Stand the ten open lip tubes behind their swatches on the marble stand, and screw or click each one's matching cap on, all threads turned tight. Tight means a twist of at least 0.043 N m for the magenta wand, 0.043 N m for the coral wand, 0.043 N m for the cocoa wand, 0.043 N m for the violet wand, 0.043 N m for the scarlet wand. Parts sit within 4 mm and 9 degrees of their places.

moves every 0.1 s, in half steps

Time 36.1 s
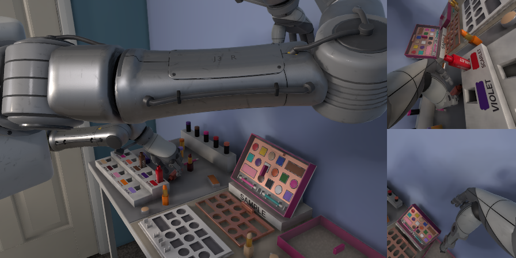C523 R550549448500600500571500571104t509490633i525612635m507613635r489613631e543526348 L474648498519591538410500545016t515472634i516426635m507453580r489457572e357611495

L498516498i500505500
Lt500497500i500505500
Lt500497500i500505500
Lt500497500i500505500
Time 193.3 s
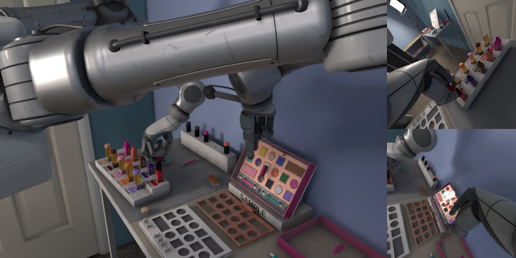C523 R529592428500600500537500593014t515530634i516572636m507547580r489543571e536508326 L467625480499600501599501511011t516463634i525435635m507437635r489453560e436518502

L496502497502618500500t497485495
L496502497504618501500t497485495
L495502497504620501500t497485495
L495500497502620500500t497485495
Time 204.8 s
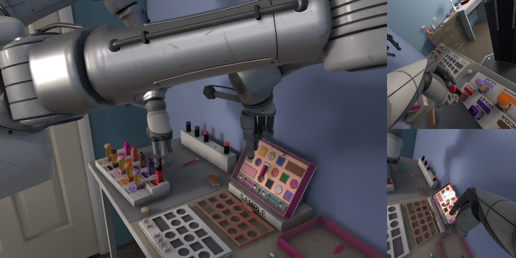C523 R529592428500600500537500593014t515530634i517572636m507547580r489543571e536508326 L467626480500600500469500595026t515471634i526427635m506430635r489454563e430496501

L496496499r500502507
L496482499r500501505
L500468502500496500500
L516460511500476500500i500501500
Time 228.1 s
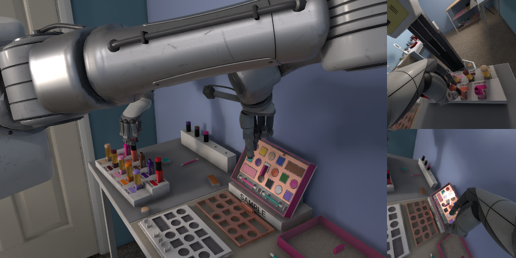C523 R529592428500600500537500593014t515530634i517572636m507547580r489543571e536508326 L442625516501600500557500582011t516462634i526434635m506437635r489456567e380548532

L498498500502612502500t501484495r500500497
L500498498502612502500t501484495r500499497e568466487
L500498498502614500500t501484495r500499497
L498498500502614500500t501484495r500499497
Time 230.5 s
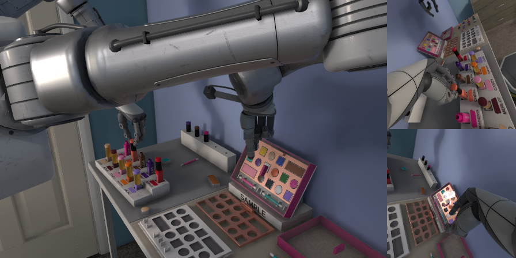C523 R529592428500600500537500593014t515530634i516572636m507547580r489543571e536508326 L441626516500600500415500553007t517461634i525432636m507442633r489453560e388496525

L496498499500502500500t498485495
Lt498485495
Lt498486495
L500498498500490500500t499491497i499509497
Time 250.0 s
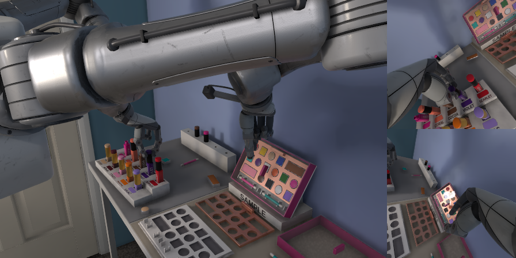C523 R529592428500600500537500593014t515530634i517572636m507547580r489543571e536508326 L458626491500600500414500449011t516464634i525438635m507437636r489454560e405510523

L495498503498604500500t501483494m499511495e408490532
L495498503498604500500t501483495e426494524
L497500504498602500500t501483495e480476500
L500498502496600497500t501482495
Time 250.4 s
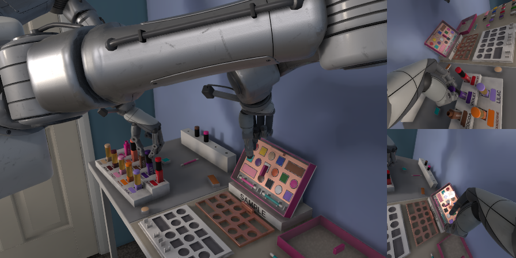C523 R528592428500600500537500593014t515530634i517572636m507547580r489543571e536508326 L457626492500600501403499525011t516465634i525438635m507437635r489454560e392505527

L504498503496596497500t501482495i499507498
L501498504498580502500t501482495e597458444
L501496504500558502500t501482494
L502496502500530500500t501483494i499508497
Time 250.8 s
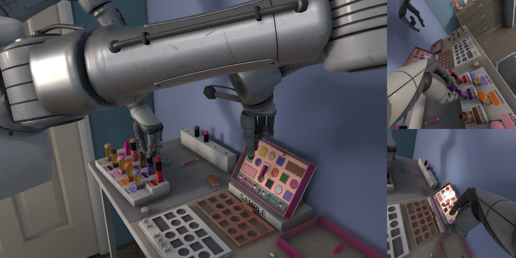C523 R529592428500600500537500593014t515530634i517572636m507547580r489543571e536508326 L458625492500600500430500572011t516464634i526438635m507437636r489454560e408496518

Lt501483494
Lt501485496i499507498m499510496
L498500502t500488496i499505498m499509496
Lt500488496
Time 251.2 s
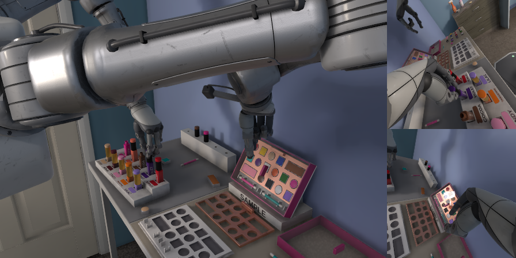C523 R528592428500600500537500593014t515530634i516572636m507547580r489543571e536508326 L457626492500600500431500572011t516465634i526439635m506437636r489454560e409496517

Lt500488496
L500500500t500487497
L500500498t500487497m500508497
Lt500487497
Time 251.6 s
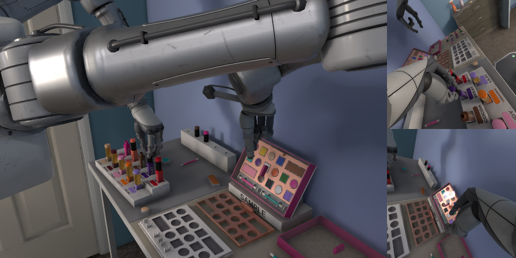C523 R529592428500600500537500593014t515530634i516572636m507547580r489543571e536508326 L458626492500600500431500572011t516465635i526439635m507437636r489454560e410497517

L498498500t500487496
Lt500487496
Lt500487496
Lt500494498i499502499m500505498
L498498500500498500500t500501500i500501500m500501500
Li500499500m500499500
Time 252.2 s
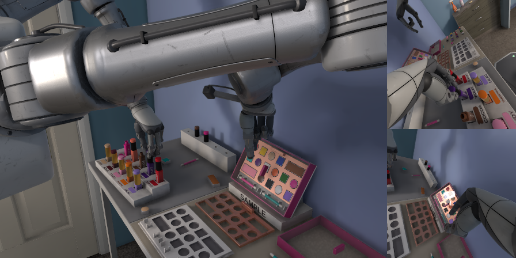C523 R529592428500600500537500593014t515530634i517572636m507547580r489543571e536508326 L458626492500600500430500572012t516465635i526438635m507437636r489454560e410496517

hold
Lt500500499i500499500m500499500
Lt500501500i500499500m500499500
Lt499505500i500494500m500494500r500500501
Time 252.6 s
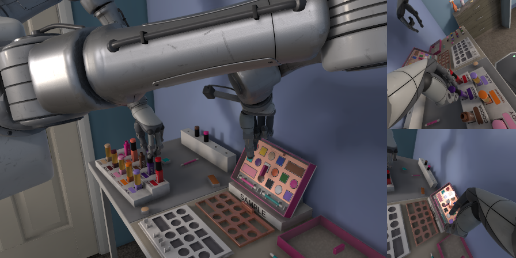C523 R529592428500600500537500593014t515530634i516572636m507547580r489543571e536508326 L458626492500600500430500572015t516467634i526436635m507435636r489454560e410496517

Lt499506500i500492500m500491499r500502505
L496498499500488500500t499503500i499493500m500494499r500501506
L496498499500466500500m500498499r500501506
L498500500500440498500t500499500r500501506
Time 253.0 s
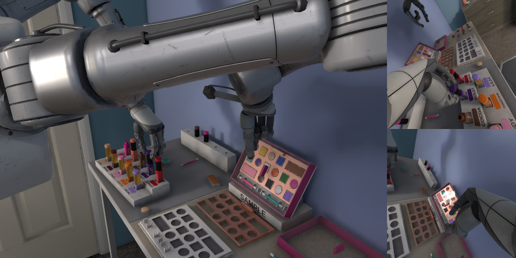C523 R529592428500600500537500593014t515530634i516572636m507547580r489543571e536508326 L458626492500600500422499563027t515471635i526429635m507428635r489455566e407497518

L498500498498416498500t500499500r500501505
L495500497498404498500
L492498500500402500500e382630558
L495496505500402500500e439614528
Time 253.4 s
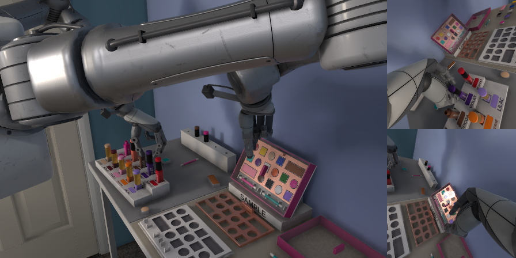C523 R528592428500600500537500593014t515530634i517572636m507547580r489543571e536508325 L458626492499600500400499501026t515470635i525429635m507428635r489456571e383516532

L500496500500400498500
L503498496503396496500
L503498496502392498500e566578485
L502498498502392498500
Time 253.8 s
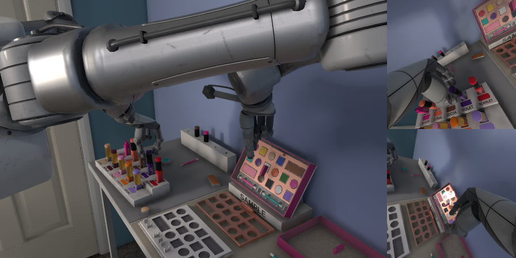C523 R529592428500600500537500593014t515530634i517572636m507547580r489543571e536508326 L458626492500600499429499430026t515470635i525429635m507428635r489456571e387535532

L500500498502392500500
L501500496502390500500e589552463
L501500496502390500500e598510459
L500498498502390500500e597478456
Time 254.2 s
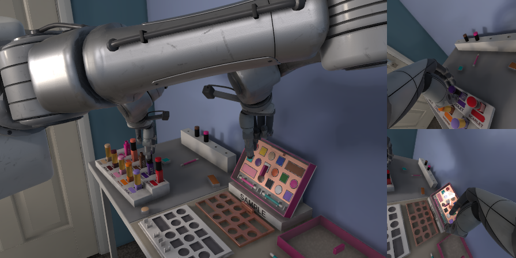C523 R529592428500600500537500593014t515530634i517572636m507547580r489543571e536508326 L458626492501600499512499401026t515470635i525429635m507428635r489456571e405543525

L500498498502390502500e586462458
L500498500502388502500e568456465
L502496502500388500500e544478474
L502496502500388500500e519496488
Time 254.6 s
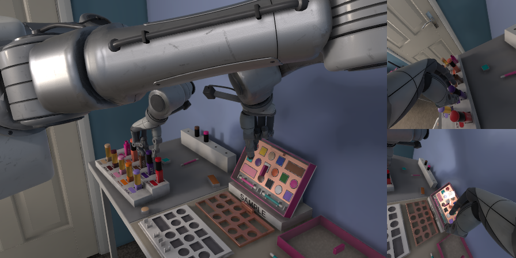C523 R529592428500600500537500593014t515530634i517572636m507547580r489543571e536507326 L458625492500600500582500443026t515470635i525429635m507428635r489456571e418536518

L500498502500388500500e498512500
L500500502500390498500
L498502502498390498500
L498500502498400500500
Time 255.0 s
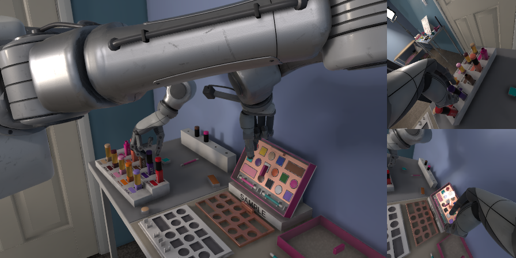C523 R529592428500600500537500593014t515530634i516572636m507547580r489543571e536507326 L458626492500600500598500521026t515470635i525429635m507428635r489456571e414541520

L498498502498422500500
L500498500500452498500
L498500500500480498500
hold
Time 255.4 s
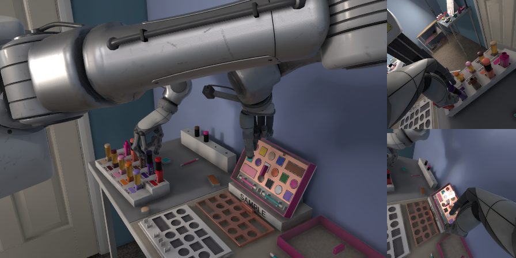C523 R529592428500600500537500593014t515530634i517572636m507547580r489543571e536507326 L458626492500600500587500549026t515470635i525429635m507428635r489456571e408545523

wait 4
L496498499
hold
hold
hold
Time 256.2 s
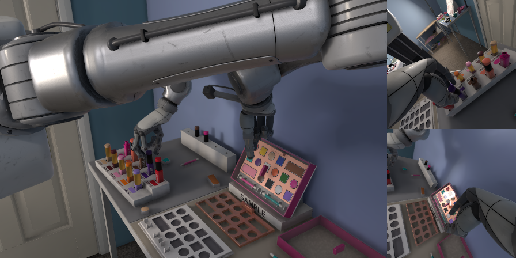C523 R529592428500600500537500593014t515530634i516572636m507547580r489543571e536507326 L458626492500600500587500549026t515470635i525429635m507428635r489456571e408545523

L496498499500498500500t501495500i500503500m500503500
L494498499500496500500t501494500i500504500m500505500
Lt501494500i500504500
L496500499500502500500t501495500i500504500m500505500
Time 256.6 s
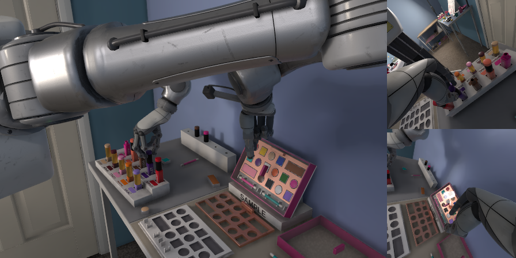C523 R529592428500600500537500593014t515530634i517572636m507547580r489543571e536507326 L458625492500600500586500550016t516465635i525433635m507433635r489456571e407545523

Lt501495500i500504500m500505500
L498498500500504500500t500500499i500504500m500501500
L498498500500522500500t500500499i500505500m500499499
L496500499500548500500t501495499i500501500m500503499
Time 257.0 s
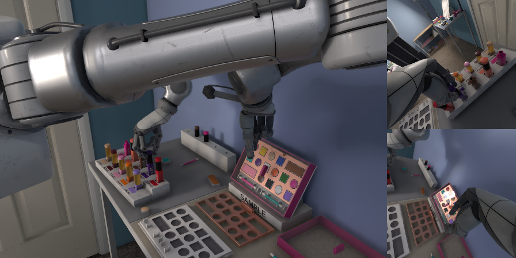C523 R529592428500600500537500593014t515530634i516572636m507547580r489543571e536507326 L458626492500600500592500539014t516465634i526436636m507434635r489456571e409545522

L496498497500576500500t501487497i499502499m500506498r500500499e543472480
L498498498500598500500t502483496i499504498m500508498r500500497
L498498498502608500500t502483495i499506498m500508497
L498498500502610500500t502483494i499508497m499510496r500500497
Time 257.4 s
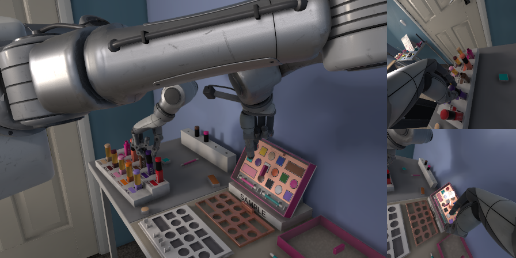C523 R529592428500600500537500593014t515530634i517572636m507547580r489543571e536508326 L458626491500600500595500467011t516462634i526436635m507434636r489456568e417538518

L496498499500610500500t502483494r500500497
L496498499500610500500t502483494r500500497
L496498499502608500500t502483494r500500497
L496498499502608500500t501483494r500499497
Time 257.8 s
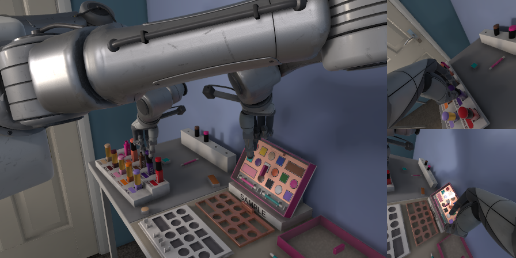C523 R529592428500600500537500593014t515530634i516572636m507547580r489543571e536508326 L458626491500600500540500408010t517462634i526436635m506435635r489456564e420528517

L496498499500608500500t501483495r500499497e489446504
L496498499500608498500t501483495r500499497
L496498499500608498500t501483494
L496498501500608500500t501483494r500499498
